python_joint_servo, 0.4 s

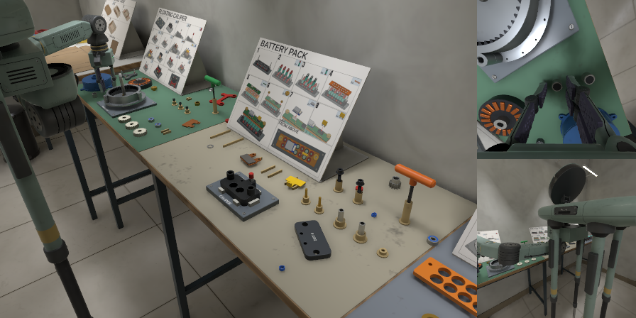R joints -102 99 86 81 83 96 141, 512 513 34, 0 0 -100, -86 50 1, 34. Torso joints 587. Base. Camera 91 -1032 572, 48 71 -52, 81 -58 -5
arm.servo_j([-1.773, 1.720, 1.500, 1.407, 1.440, 1.668, 2.454])
arm.gripper.move(0.034)
torso.move(0.587)
base.move(0.000, 0.000, 0.000)

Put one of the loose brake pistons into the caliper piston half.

arm.servo_j([-1.774, 1.715, 1.502, 1.410, 1.443, 1.663, 2.453])
arm.gripper.move(0.013)
